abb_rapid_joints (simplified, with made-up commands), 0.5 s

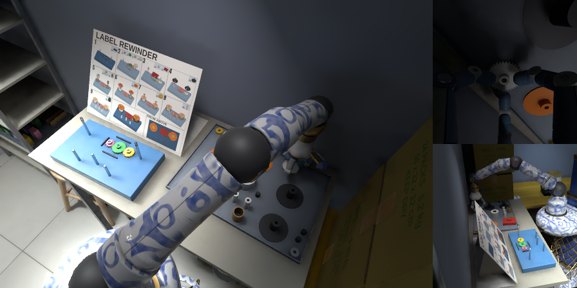R joints 49 54 13 62 -12 65 -130, 502 -405 28, 0 0 -100, -7 100 0, 28, tips 0 -22 133, 19 11 133, -19 11 133. Torso joints 505. Camera -12 -192 756, 61 5 -79, 12 -99 4
MoveAbsJ [49.2,53.9,13.4,62.4,-12.1,64.8,-129.8], v10, fine, tool0;
g_MoveTo 28.1;
Set_thumb [0.0,-22.2,132.7];
Set_index [18.9,10.7,132.7];
Set_middle [-19.3,11.0,132.8];
Set_torso [504.9];

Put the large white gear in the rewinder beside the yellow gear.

MoveAbsJ [49.1,54.8,13.2,62.7,-12.2,63.6,-129.7], v30, fine, tool0;
g_MoveTo 21.3;
Set_thumb [0.0,-17.2,132.7];
Set_index [14.9,9.2,132.7];
Set_middle [-15.3,8.9,132.8];
